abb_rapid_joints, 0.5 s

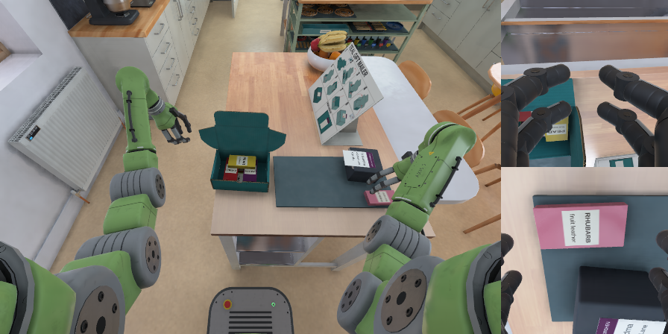R joints 38 7 54 51 126 142 -4, 471 -495 95, 3 1 -100, -2 100 1, 120, tips 19 -67 147, 18 68 147, -18 68 146, -18 -68 147. L joints 13 36 27 51 72 -140 -134, 660 252 157, 13 -28 -95, 99 0 14, 23, tips 19 19 146, 18 -20 147, -18 -20 147, -18 20 147. Torso joints 802. Base. Head 0 55. Camera 107 -2 738, 57 0 -82, 0 -100 0
T_ROB_R: MoveAbsJ [38.4,7.3,53.5,50.6,126.2,142.4,-4.4], vmax, fine, tool0;
T_ROB_R: g_MoveTo 119.6;
T_ROB_R: Set_thumb [18.7,-67.5,147.1];
T_ROB_R: Set_index [18.4,68.2,146.7];
T_ROB_R: Set_middle [-18.4,68.3,146.5];
T_ROB_R: Set_ring [-18.4,-68.1,146.7];
T_ROB_L: MoveAbsJ [13.1,35.8,27.3,50.5,72.5,-139.8,-133.8], vmax, fine, tool0;
T_ROB_L: g_MoveTo 23.3;
T_ROB_L: Set_thumb [18.7,19.2,146.3];
T_ROB_L: Set_index [18.4,-20.0,146.6];
T_ROB_L: Set_middle [-18.4,-19.7,146.7];
T_ROB_L: Set_ring [-18.4,20.1,146.6];
Set_torso [801.8];
Set_base [0.0,0.0,0.0];
Set_head [0.0,55.0];

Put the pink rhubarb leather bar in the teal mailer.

T_ROB_R: MoveAbsJ [38.7,7.8,48.4,52.8,130.0,136.9,-0.8], vmax, fine, tool0;
T_ROB_R: g_MoveTo 119.4;
T_ROB_R: Set_thumb [18.7,-67.4,147.1];
T_ROB_R: Set_index [18.4,68.1,146.7];
T_ROB_R: Set_middle [-18.4,68.2,146.5];
T_ROB_R: Set_ring [-18.4,-68.0,146.7];
T_ROB_L: MoveAbsJ [13.1,35.8,27.4,50.5,72.5,-139.8,-133.7], vmax, fine, tool0;
T_ROB_L: g_MoveTo 23.2;
T_ROB_L: Set_thumb [18.7,18.8,146.1];
T_ROB_L: Set_index [18.4,-19.9,146.1];
T_ROB_L: Set_middle [-18.4,-19.4,146.1];
T_ROB_L: Set_ring [-18.4,19.9,146.1];
Set_base [0.0,-0.1,0.0];
Set_head [0.1,54.9];
